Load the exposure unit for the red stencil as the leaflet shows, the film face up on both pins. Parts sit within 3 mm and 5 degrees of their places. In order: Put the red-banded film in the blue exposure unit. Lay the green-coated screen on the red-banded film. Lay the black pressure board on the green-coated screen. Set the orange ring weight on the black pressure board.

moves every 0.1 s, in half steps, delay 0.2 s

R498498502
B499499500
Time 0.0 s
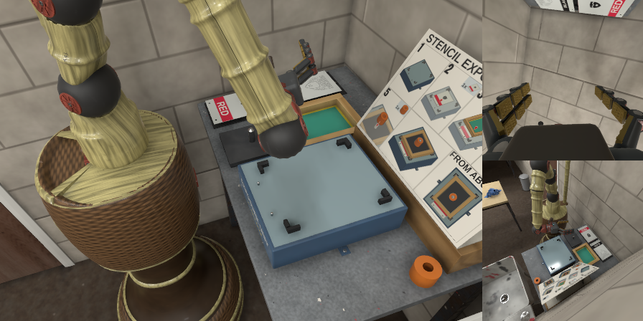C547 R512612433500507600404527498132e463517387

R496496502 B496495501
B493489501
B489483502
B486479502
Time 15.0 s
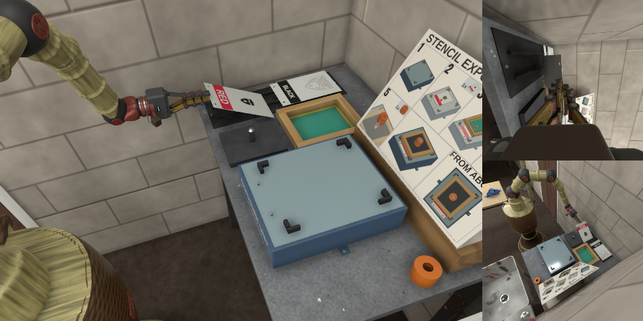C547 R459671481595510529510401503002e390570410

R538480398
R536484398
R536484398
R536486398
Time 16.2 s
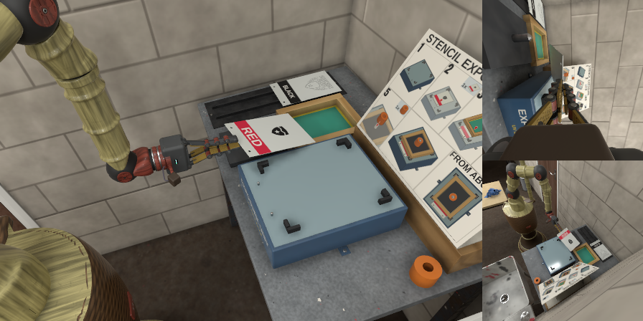C547 R484663415595508529508400502001e414553386

R533504402
R531506414498502502500
R526508427498502506500
R519510445497502512500
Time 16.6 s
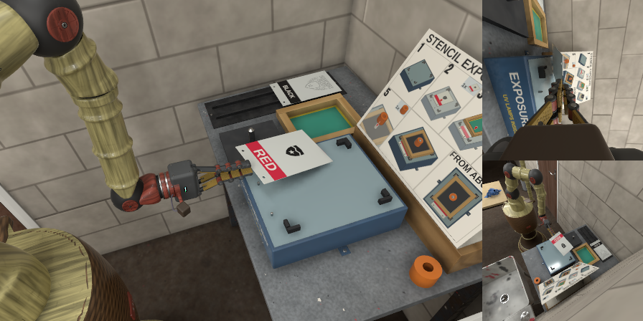C547 R491664397595508529508400502001e427554376

R514514461495502518500
R509520476493502524500
R507522486490500530500
R504520492490500530500
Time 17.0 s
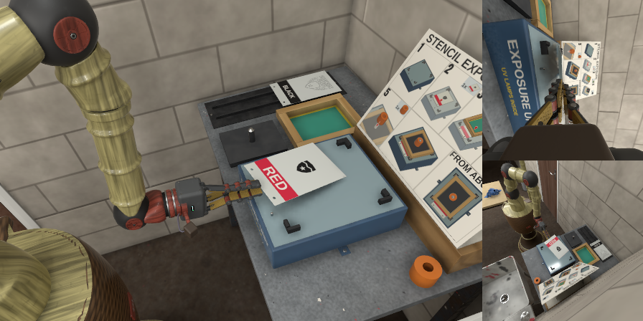C547 R496668382594517528516401505001e435551367

R502518492493500526500
R502512494495500518500
R500506496497500512500
R500500498e514490503
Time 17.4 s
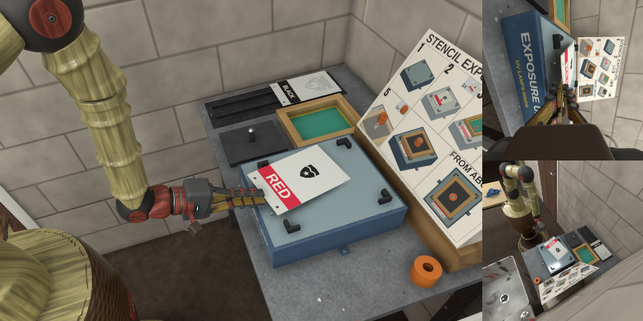C547 R497673380589537526535407511001e435542361

Re516496507
hold
hold
R498498496500500500500
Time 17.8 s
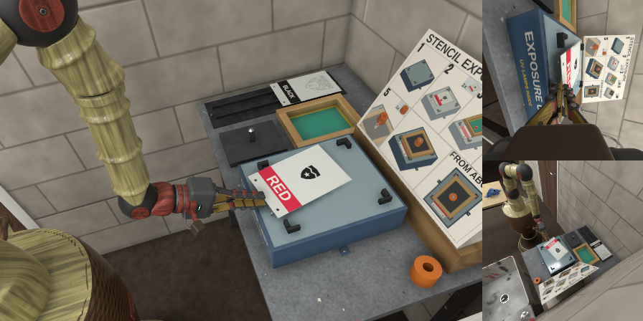C547 R497674380587542526540409512001e435540360

R498498496
hold
hold
R500498498
R500498500
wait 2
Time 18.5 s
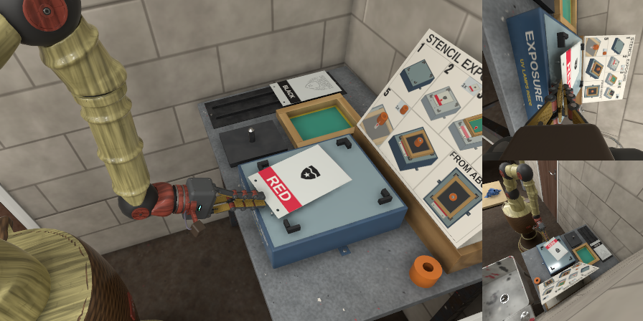C547 R498674380587542526540409512001e436540360

hold
R498494498498504500500
R496490500496512500500
R494492504494516500500
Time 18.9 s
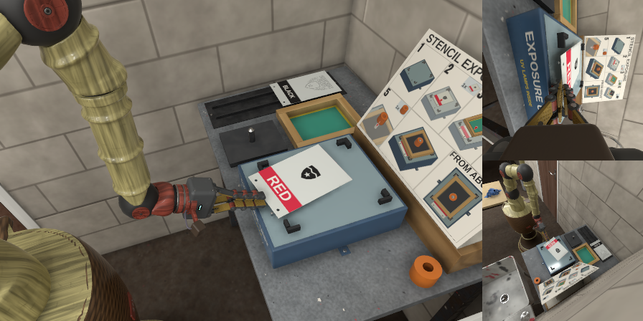C547 R498674380587542526540409512001e436540361

R492494504494518498500
R494496502494518498500
R494496502494518498500
R494498500494514498500
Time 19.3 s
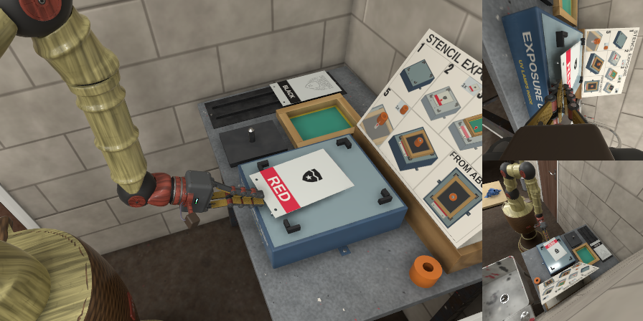C547 R497674381589542517541409512001e431540366

R496498500496510500500
R498496500498506500500
hold
hold
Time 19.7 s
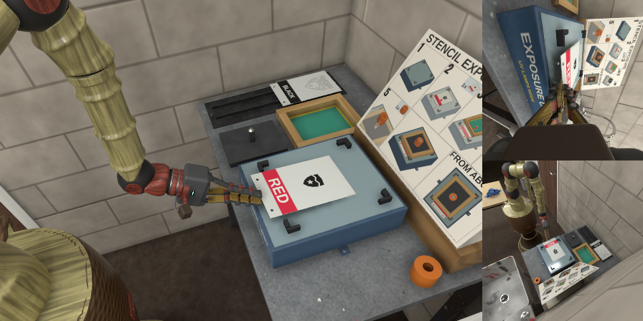C547 R496674381591541504540409512001e427540372

hold
hold
R500504496
R500508496
R498510496
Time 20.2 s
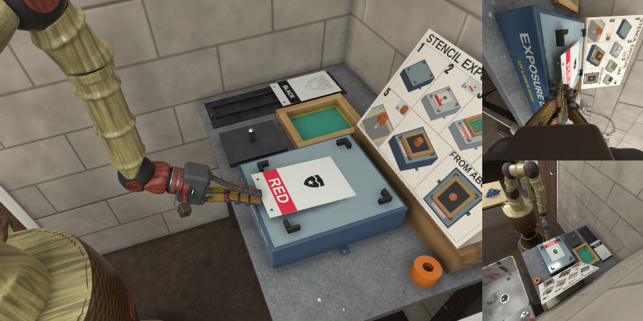C547 R496674382591541502541409511001e427540372

R498506496
hold
R500498498500502500500
hold
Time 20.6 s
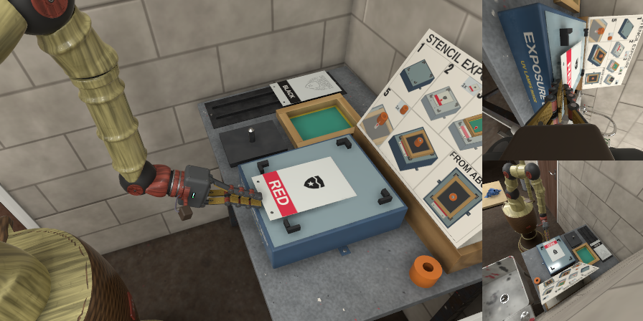C547 R496676381591541502540409511001e428543373

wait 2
R500498498500500500510
R500498498500500500503
hold
R500496498
hold
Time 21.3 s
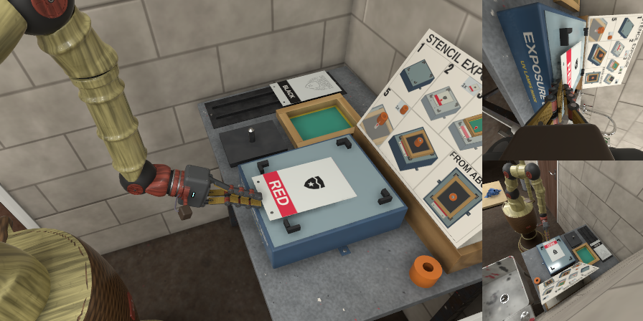C547 R496676381591541502540409511001e428543374

hold
R498498498
R494498496
R488496495
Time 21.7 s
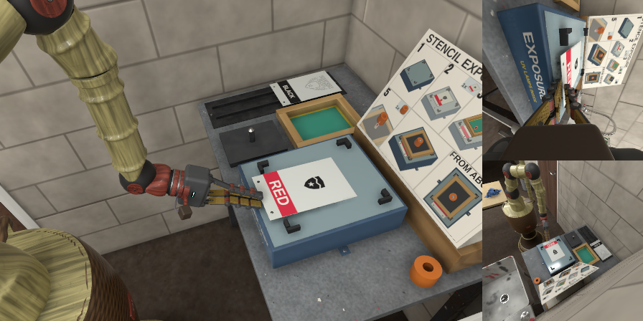C547 R496676381591541502540409511007e428543374

R484496493e498498508
R480494491
R478492491
R476490491
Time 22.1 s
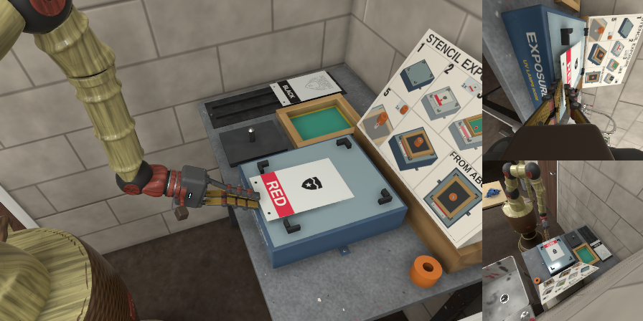C547 R494675381591541502540409511008e427542374

R482488493
R488490495
hold
hold
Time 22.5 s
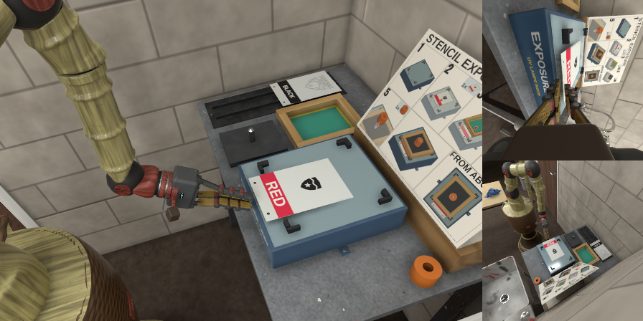C547 R490674379591541502540409511008e424541375

hold
R502496496504494502500
R504496496506488502500
R504494494506482502500
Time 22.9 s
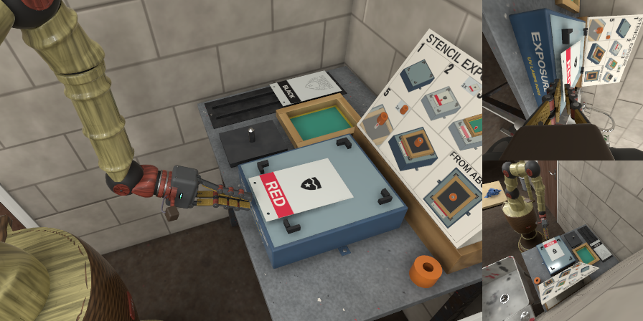C547 R489674380591541502540409511008e424541375

R506494496508480502500
R506496498508480502500
R506496498508482502500
R504496498506486500500
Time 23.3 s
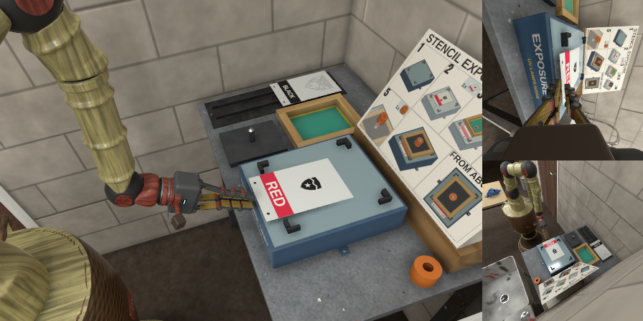C547 R491673379589542516541410512008e428539368

R502496498504490500500
R502496498
R504496498502498500500
R506496500
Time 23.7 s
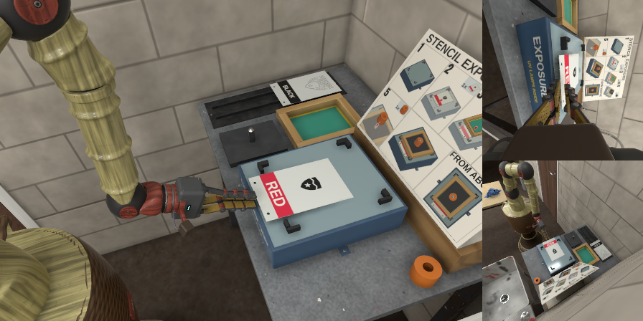C547 R492673379587543525541409512008e432539362

R506498500
R506496500
R504496498
R506496498
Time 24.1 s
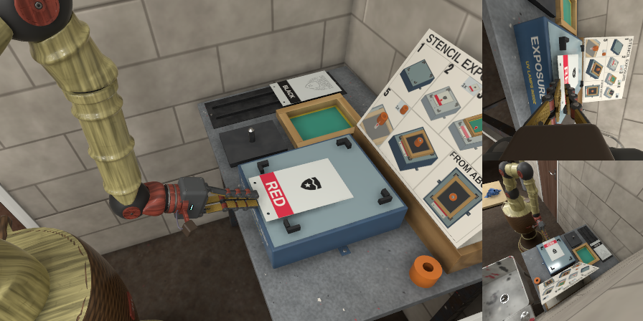C547 R493673380587542526541409512008e433539361

R506498500
R506498500
R504496500
R506496500
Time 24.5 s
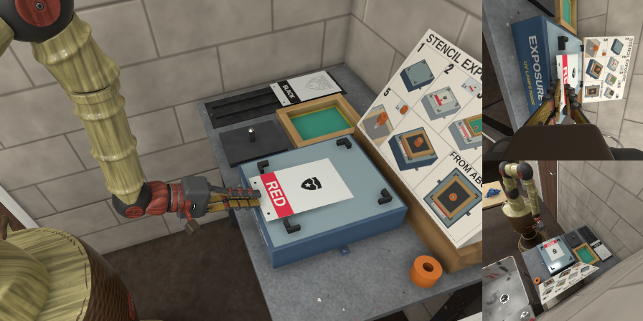C547 R495673380587542526541409512008e434539361

hold
R502498498
hold
R500496498
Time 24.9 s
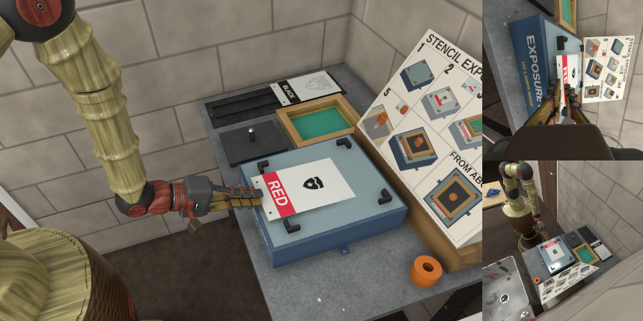C547 R496673381587542526541409512008e434539361

hold
hold
hold
hold
R502488500504504504500
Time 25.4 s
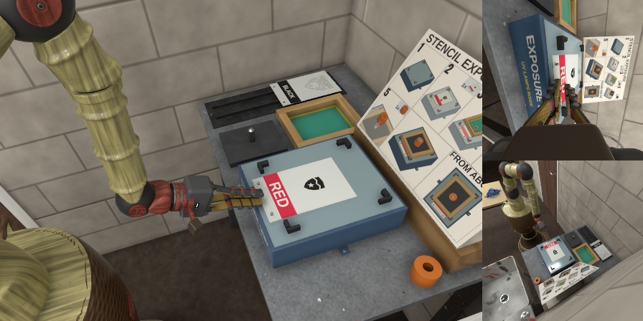C547 R496673381587542526541409512008e434539361

R504478504508510508500
R507464510511516513500
R509458515515522517500
R513456521519524519500
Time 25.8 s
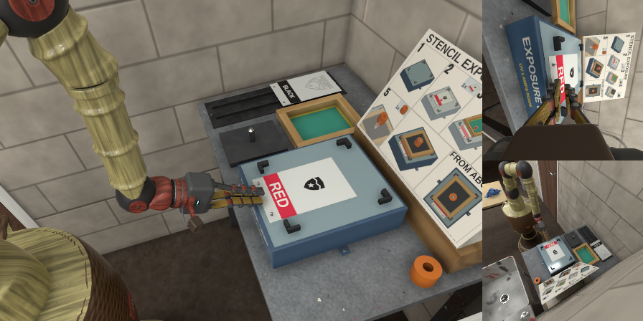C547 R496672381586544525543410509008e432536360

R517462525519526519538
R522468531519526519500
R526476539519526521500
R530484546519526521500
